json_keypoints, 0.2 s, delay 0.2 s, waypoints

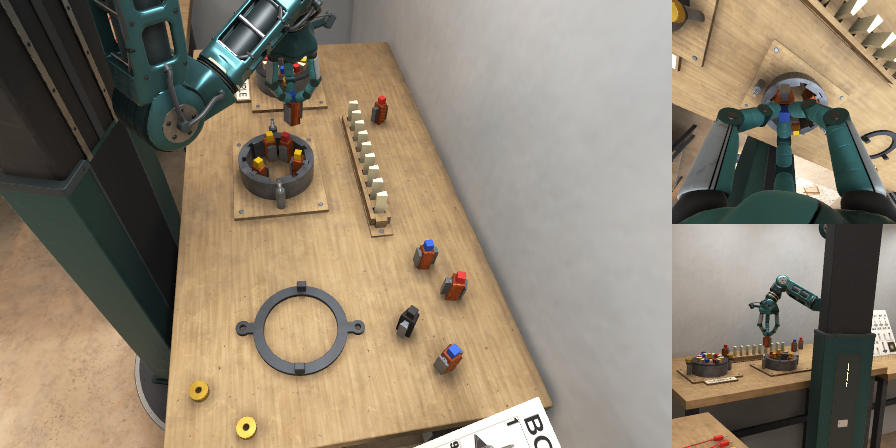R 178 240 169, -1 0 -100, 32 -95 0, 10, tips 0 -14 152, 13 7 151, -10 6 150. Base. Camera 316 -465 665, -3 62 -78, 99 11 5
{"arm": {"points": [179.4, 239.9, 289.2, 173.7, 254.2, 169.2, 183.3, 225.8, 169.1], "thumb": [0.0, -13.6, 151.7], "index": [12.7, 7.3, 151.1], "middle": [-10.0, 5.8, 150.3]}, "base": [0.0, 0.0, 0.000]}

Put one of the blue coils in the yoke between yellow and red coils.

{"arm": {"points": [192.6, 204.7, 284.7, 191.2, 214.1, 164.6, 193.2, 194.2, 164.7], "thumb": [0.0, 5.6, 140.8], "index": [-8.3, -7.7, 136.1], "middle": [7.9, -5.2, 137.9]}, "base": [0.5, 0.0, 0.001]}
